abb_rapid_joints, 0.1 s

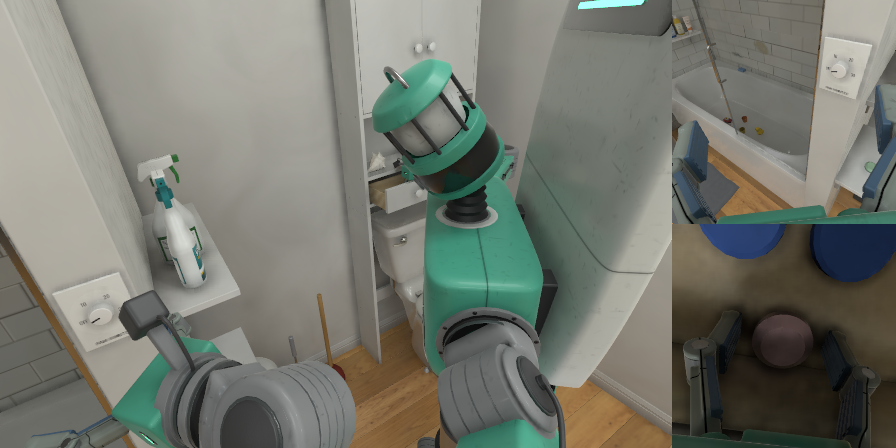R joints 100 117 84 89 -96 -87 -161, 187 -827 968, 7 -7 -100, -72 -69 0, 65. L joints 139 101 88 140 76 58 49, 395 419 1339, 97 -19 -16, -16 -97 18, 116. Torso joints 347. Base. Camera 92 598 1602, 26 -85 -46, -97 -23 -11
T_ROB_R: MoveAbsJ [99.8,116.6,83.9,89.0,-96.2,-87.1,-161.1], vmax, fine, tool0;
T_ROB_R: g_MoveTo 65.2;
T_ROB_L: MoveAbsJ [139.0,101.0,88.1,140.5,76.4,57.7,48.6], vmax, fine, tool0;
T_ROB_L: g_MoveTo 116.0;
Set_torso [347.4];
Set_base [0.0,0.0,0.0];

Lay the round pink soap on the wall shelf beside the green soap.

T_ROB_R: g_MoveTo 31.2;
Set_base [0.0,-0.1,0.0];
